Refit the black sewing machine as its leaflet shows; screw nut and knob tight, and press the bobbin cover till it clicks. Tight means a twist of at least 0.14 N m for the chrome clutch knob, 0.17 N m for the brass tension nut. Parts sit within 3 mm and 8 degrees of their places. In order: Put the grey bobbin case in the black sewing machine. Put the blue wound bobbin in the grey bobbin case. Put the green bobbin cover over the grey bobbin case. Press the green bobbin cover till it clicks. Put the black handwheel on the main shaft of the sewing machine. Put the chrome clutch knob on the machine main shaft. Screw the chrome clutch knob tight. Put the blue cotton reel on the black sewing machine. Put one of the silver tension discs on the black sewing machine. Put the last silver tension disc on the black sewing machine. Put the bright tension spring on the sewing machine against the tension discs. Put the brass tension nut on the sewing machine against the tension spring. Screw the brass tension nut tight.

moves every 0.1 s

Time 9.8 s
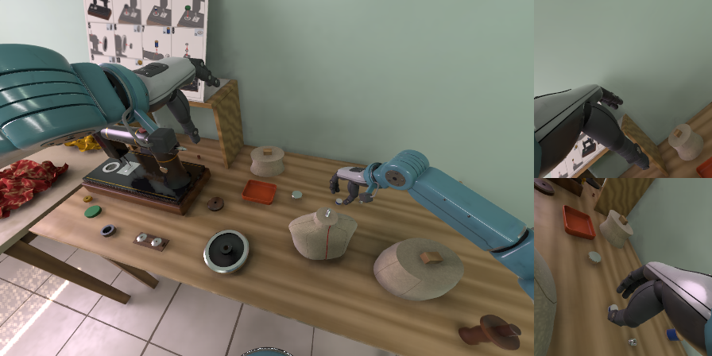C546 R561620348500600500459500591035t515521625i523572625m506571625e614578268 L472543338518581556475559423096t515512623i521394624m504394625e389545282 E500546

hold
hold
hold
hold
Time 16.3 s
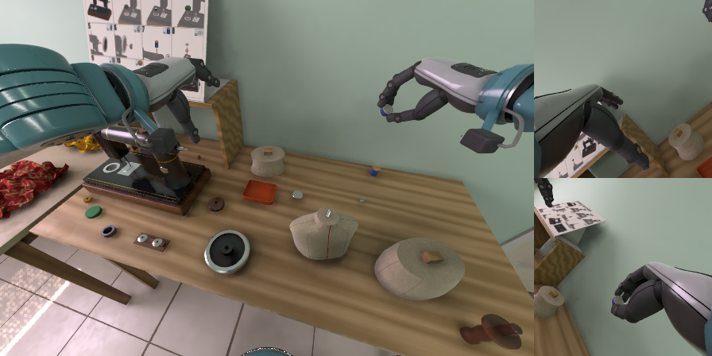C546 R561544338482581556475441577014t515533624i523563625m506562625e627559260 L472543338518581556475559423096t515512623i521394624m504394625e388545282 E500546

B503526493
B503533491
B503539490
B504545488
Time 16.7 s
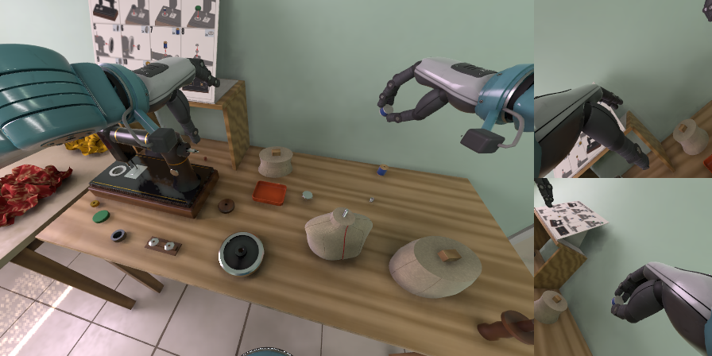C546 R561543338482581556475441577014t515533624i523563625m506562625e628559260 L472543338518581556475559423096t515512623i521394624m504394625e388545282 E500546

B505550486
B506555485
B506560484
B507564482
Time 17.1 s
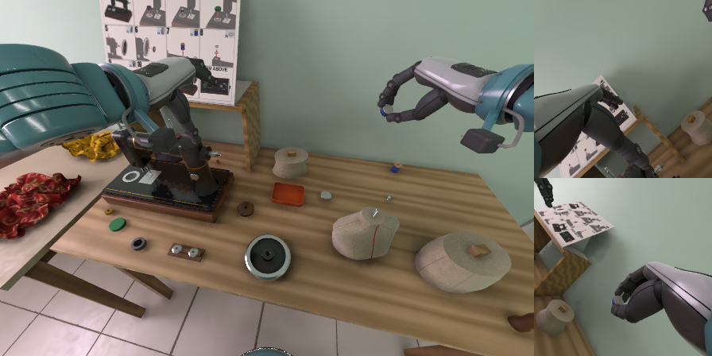C546 R561543338482581556475441577014t515533624i523563625m506562625e628559260 L472543338518581556475559423096t515512623i521394624m504394625e388545282 E500546

B507567481
B507569481
B507570481
B508571481
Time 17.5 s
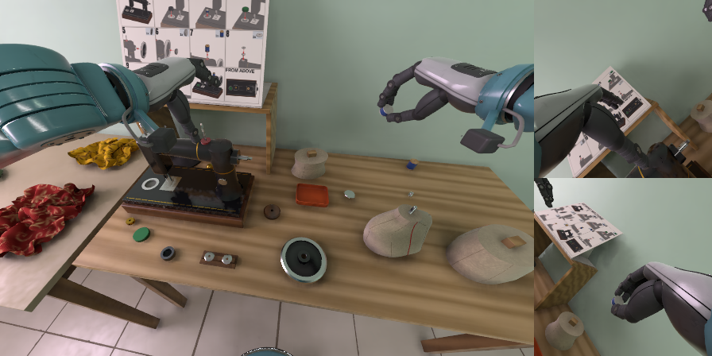C546 R561543338482581556475441577014t515533624i523563625m506562625e625559260 L472543338518581556475559423096t515512623i521394624m504394625e385545283 E500546

B508571481
B508570481
B507568481
B507566481
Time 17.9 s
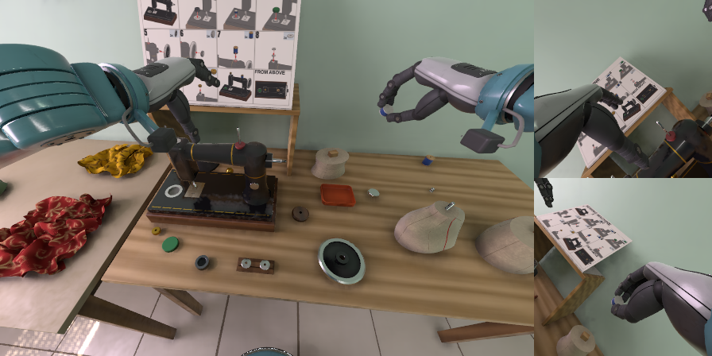C546 R561543338482581556475441577014t515533624i523563625m506562625e628559260 L472543338518581556475559423096t515512623i521394624m504394625e389545282 E500546

B506563483
B506559484
B506554485
Rm500497498 B505549486
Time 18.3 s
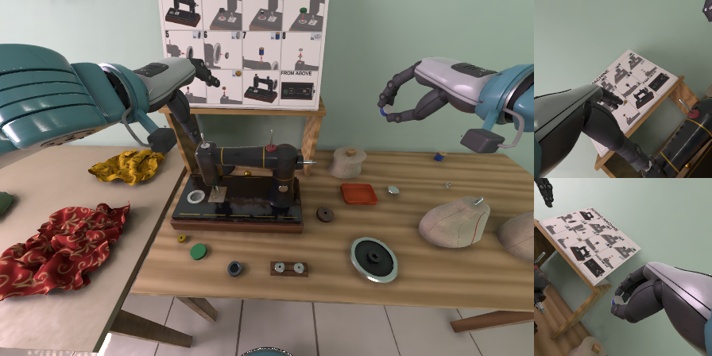C546 R561543338482581556475441577014t515533624i523563625m506562625e626559260 L472543338518581556475559423096t515512623i521394624m504394625e387545283 E500546

B504544488
B503538490
B503531492
B503523494
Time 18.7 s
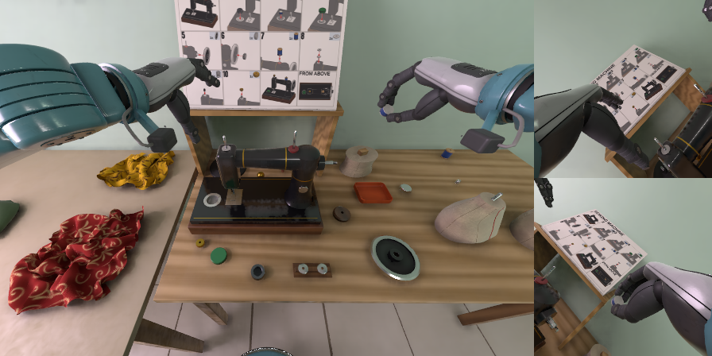C546 R561543338482581556475441577014t515533624i523562625m506561624e628559260 L472543338518581556475559423096t515512623i521394624m504394625e389545282 E500546

B502516495
B501509497
hold
hold
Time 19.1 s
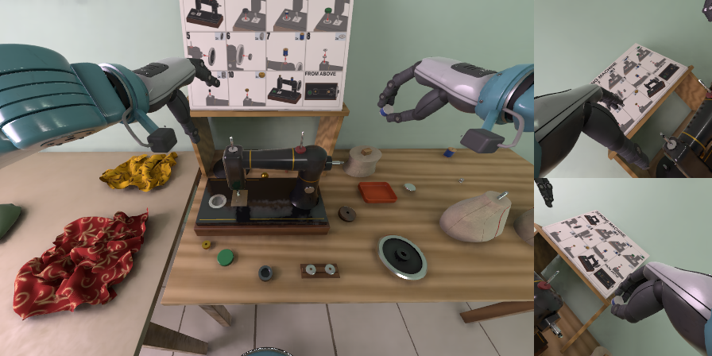C546 R561543338482581556475441577014t515533624i523562625m506561624e628559260 L472543338518581556475559423096t515512623i521394624m504394625e389545282 E500546

L501500500
hold
hold
hold
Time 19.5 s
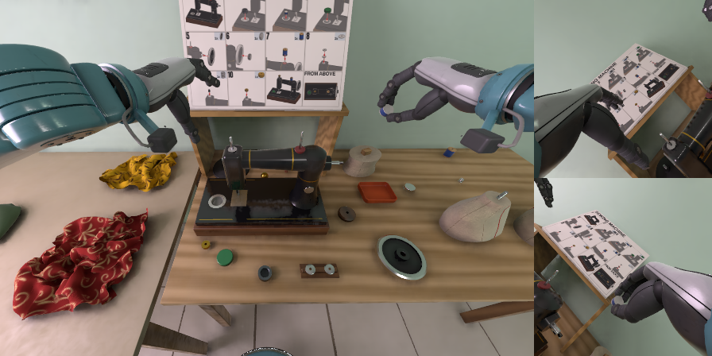C546 R561543338482581556475441577014t515533624i523562625m506561624e628559260 L472543338518581556475559423096t515512623i522395624m504394625e389545282 E500546

Li501500500
Li502500500m501500500
Lm502500500
Li502500500
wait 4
L503494496497499501500t500496501i500508501m500505500
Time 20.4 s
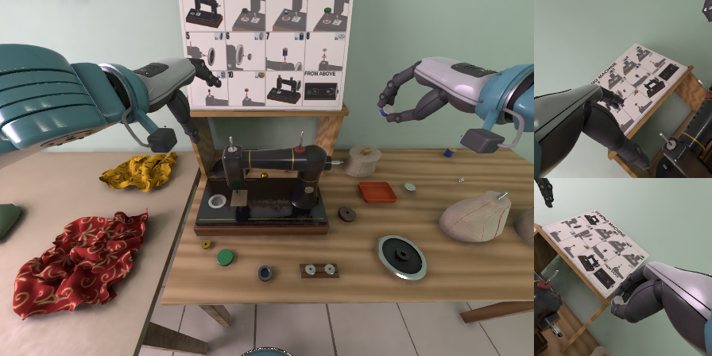C546 R561543338482581556475441577014t515533624i523562625m506561624e628559260 L472543338518581555475558423096t515512623i524395624m506394625e389545282 E500546

L507491491494499501500t500490501i500513501m500511500
L511505485491498502500t500489501i500514500m500512500
L513525481490497503500t500487500i500511500m500512500
L514536480490497503500t500488500i500512500m500512500
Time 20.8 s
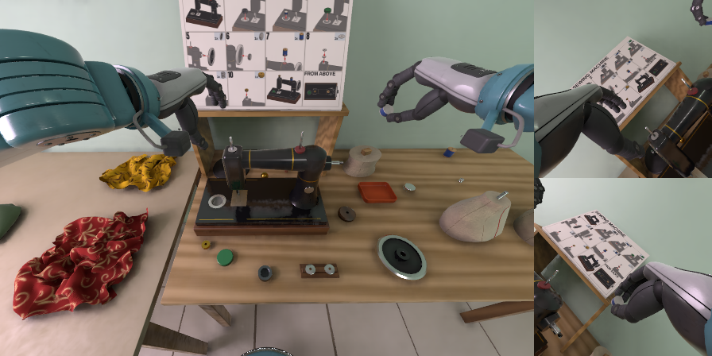C546 R561543338482581556475441577014t515533624i523562625m506561624e628559260 L476548331514588545476547415072t515498624i524412625m506409625e394543286 E500546

L514538480491498502500t500488500i500506500m500512500
L513538480492499502500t500495500i500505500m500506500
L513538480492499502500t500496500i500504500m500505500e514513508
L513538480492498502500t500496500i500503500m501504500e516513509
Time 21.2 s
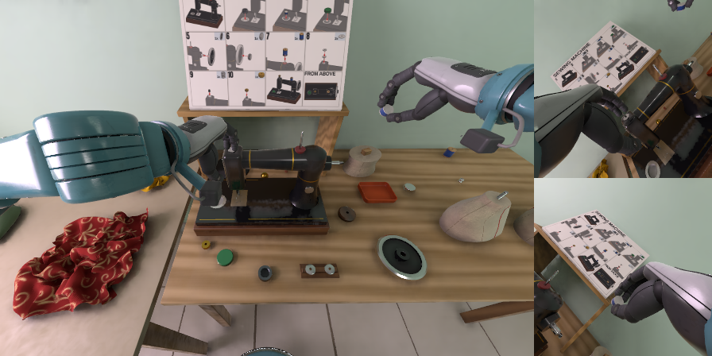C546 R561543338482581556475441577014t515533624i523562625m506561624e628559260 L482565322510593535477536410055t515489624i524420625m506418625e400549290 E500546

L514538480493498502500t500501500i500501500m501500500e518516509
L514538480493498502500t500494500i500503500m500503500e519519508
L513538480492498502500t500498500i500501500m500501500e519520506
L513538480492499502500t500495500i500502500m500503500e519521505
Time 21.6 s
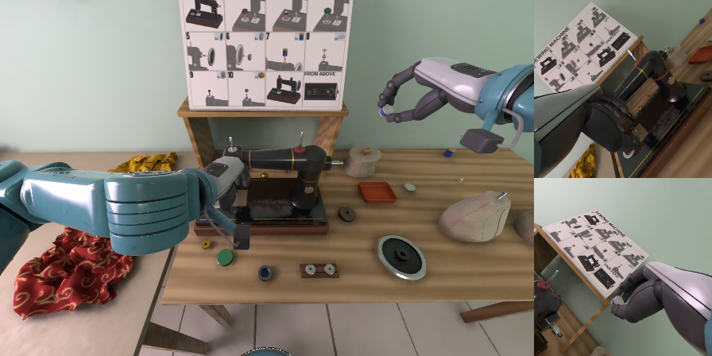C546 R561544338482581556475441577014t515533624i523562625m506561624e628559260 L487581314507597525479526406049t515485624i524422625m506421625e408556294 E500546

L513538481493499502500t499500500i500499500m500500499e519522503
L513538481493498502500t500501500m500499500e520523502
L514538480492498502500t500501500m500499500e520523500
L514539480492498502500e519523499
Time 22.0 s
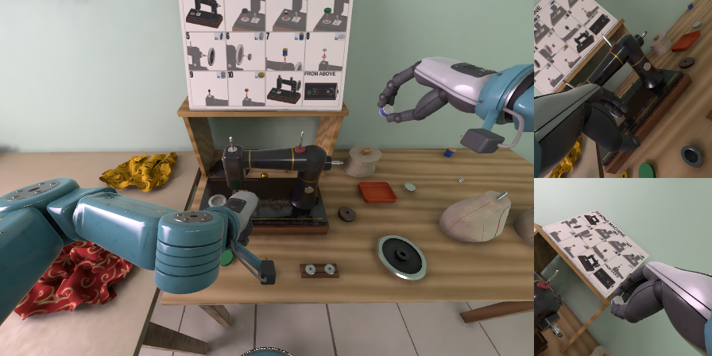C546 R561543338482581556475441577014t515533624i523562625m506561624e628559260 L493597305503599515480515403050t515486624i524421625m507420625e416566294 E500546

L513539481493498502500
L513538481493498501500
L513537481493499501500
L512535482493499501500
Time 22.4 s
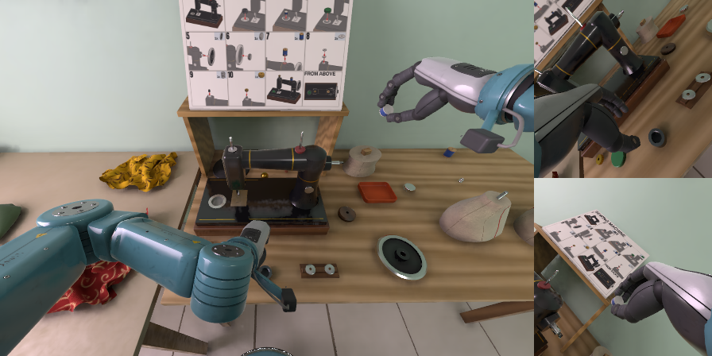C546 R561543338482581556475441577014t515533624i523562625m506561624e628559260 L498613297501600505482505402050t515485624i524421625m507420625e423576292 E500546

Rt500505499i500496499m500498500 L510530484494499501500e512516494
L506518491496499501500
L502506497
hold
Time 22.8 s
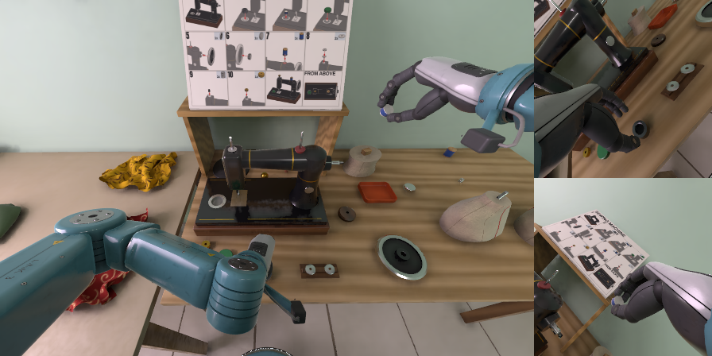C546 R561543338482581556475441577014t515532624i524562625m506561625e628559260 L500620293500600500484500401050t515485624i524421625m507420625e427580290 E500546

hold
L500509501
L501518501
L501520500
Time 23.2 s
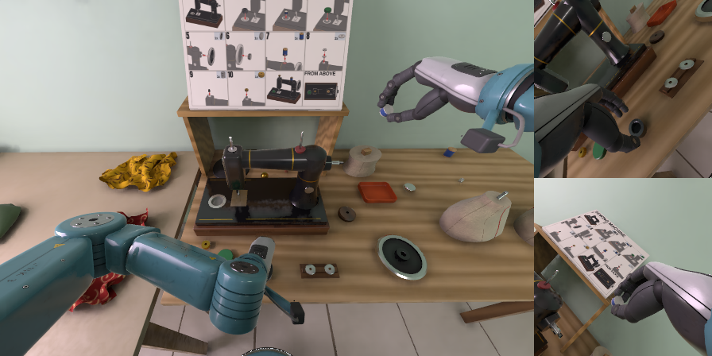C546 R561543338482581556475441577014t515532624i524562625m506561625e628559260 L500624293500600500484500401050t515485624i524421625m507420625e426582289 E500546

L500517500
L500515500
L500514500
L500509500
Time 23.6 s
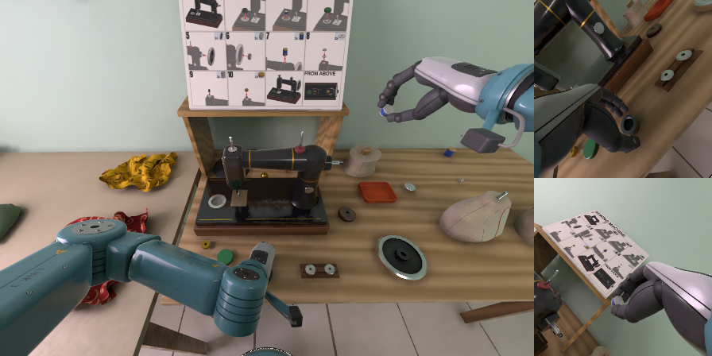C546 R561543338482581556475441577014t515532624i524562625m506561625e628559260 L500630293500600500484500401050t515485624i524421625m507420625e425584287 E500546

hold
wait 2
Lt500494500i500506500m500505500
Rt502505499i499497499 Lt500489500i500511500m500511500
Lt500488500i500512500m500512500
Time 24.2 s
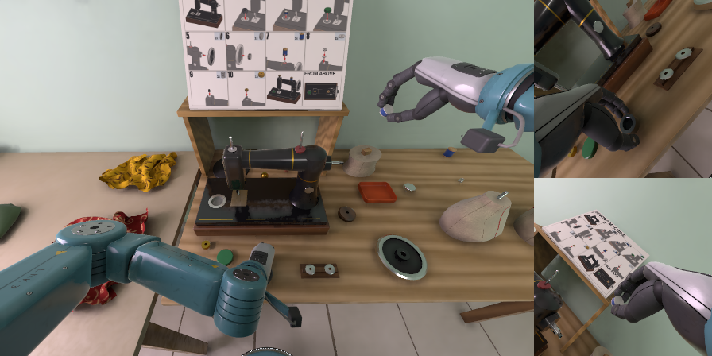C546 R561543338482581556475441577014t515532624i524562625m506561625e628559260 L500631293500600500484500401044t515483625i524424625m507423625e425585287 E500546

Lt500499500i500501500m500501500
Lt500495499i499502499m500501499
Lt501490497i499504498m500503498
Lt501486497i499508499m500506499
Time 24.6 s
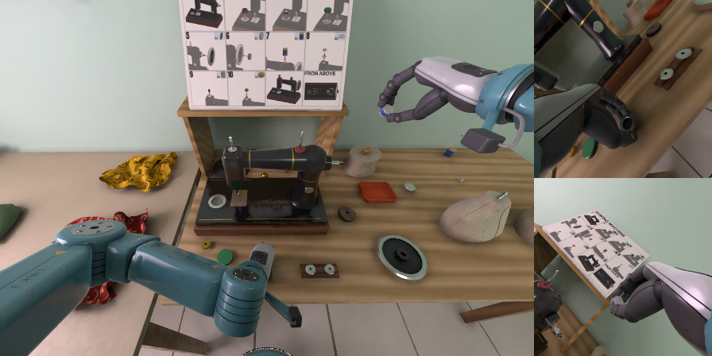C546 R561543338482581556475441577014t515532624i524562625m506561625e628559260 L500631293500600500484500401030t515475624i524430625m507430625e425585287 E500546

Lt501488497
Li499508499m500505499
Lm499506498
hold
hold
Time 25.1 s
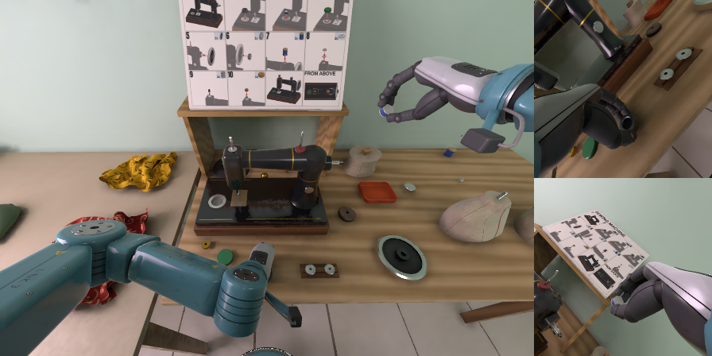C546 R561543338482581556475441577014t515532624i524562625m506561625e628559260 L500631293500600500484500401028t515474624i524431626m506431625e425585287 E500546

L500487500t500493499i499505499m500503499e502493506
L499473501e502487509
L492467505i500506498e495484509
L483469509500501500500t501491498
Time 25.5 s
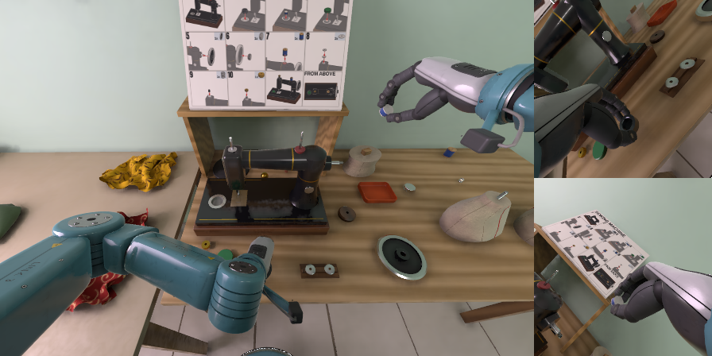C546 R561543338482581556475441577014t515532624i524562625m506561625e628559260 L500624294500600500483500401029t515475624i523431626m506431625e425580290 E500546

L471473516t501490498
L462476522500502500500t501488497i499506499m500504499
L457477525
L457477526500502500500t501487497i498507499m500505499e449469485
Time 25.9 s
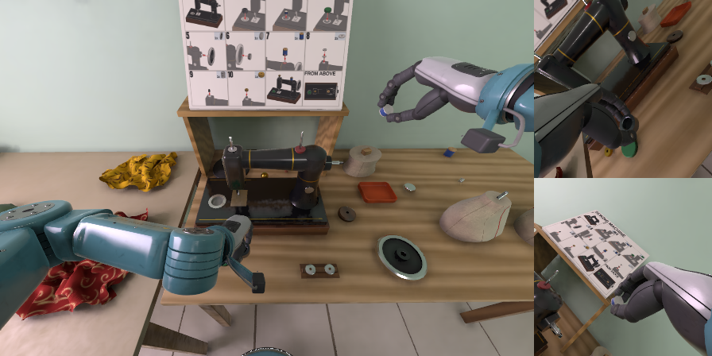C546 R561543338482581556475441577014t515532624i524562625m506561625e628559260 L487612301500600500481500402029t515475624i524431625m506431625e407571288 E500546

L458478528500502501500i499508498e453468482
L460480532500502501500i499508498m500506498e459470479
L465482538500502500500
L472485543500502500500
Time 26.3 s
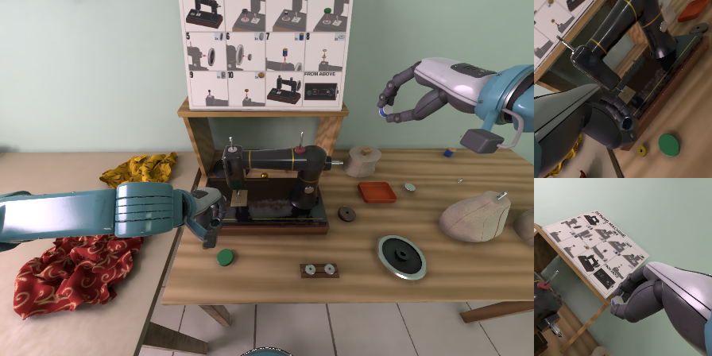C546 R561544338482581556475441577014t515532624i524562625m506561625e628559260 L468603316500600500478500402028t515475624i524431625m506431625e390559280 E500546

L482491548500502500500
L491496551
L497502546501501500500
Rt500505499m500498499 L499508536501501500500
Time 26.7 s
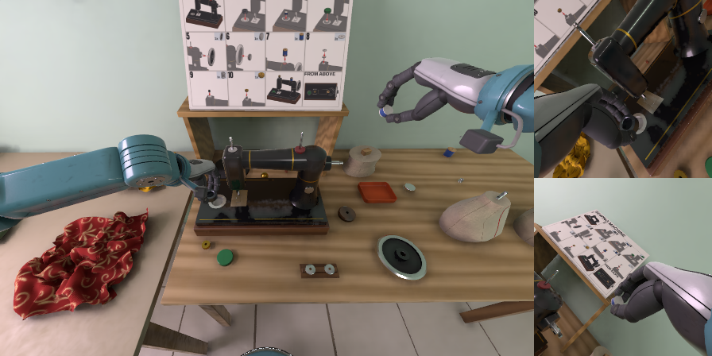C546 R561544338482581556475441577014t515532624i524562625m506561625e628559260 L463601336500600499476499403028t515475624i524431625m506432625e390557281 E500546

L500516521e506504505
L500521509
L500515502
L501507499
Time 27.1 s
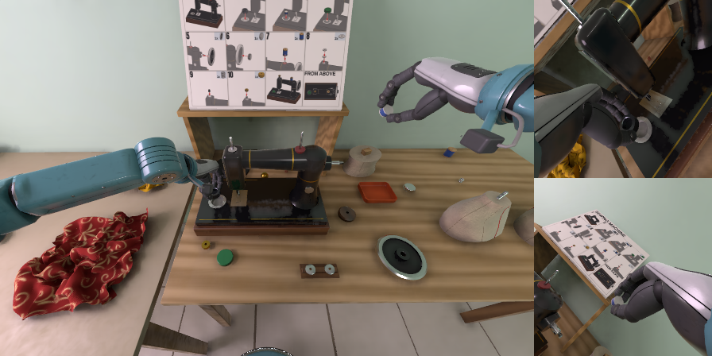C546 R561543338482581556475441577014t515532625i524562625m506561625e628559260 L463607342500600500475500403028t515475624i524431625m506432625e392559282 E500546

hold
hold
hold
L500506500t502488497
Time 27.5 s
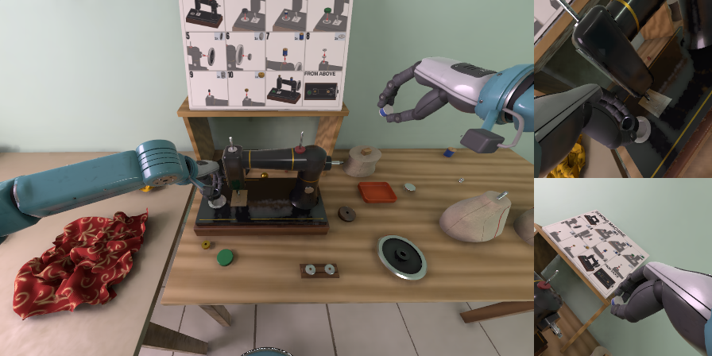C546 R561543338482581556475441577014t515532625i524562625m506561625e628559260 L463608341500600500475500403028t515475624i524431625m506432625e392559282 E500546

L500513500501501499500
L501516501
L500514501501500499500
L501509500
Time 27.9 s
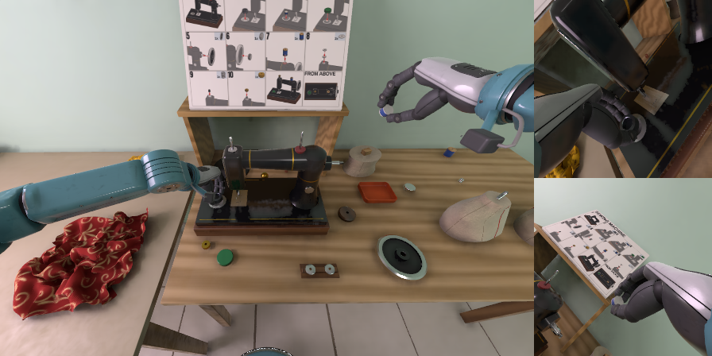C546 R561543338482581556475441577014t515532625i524562625m506561625e628559260 L463613342501600501475501403028t515475624i524431625m506432625e393562281 E500546

L500506499
L500505500
L500504500
L500502500
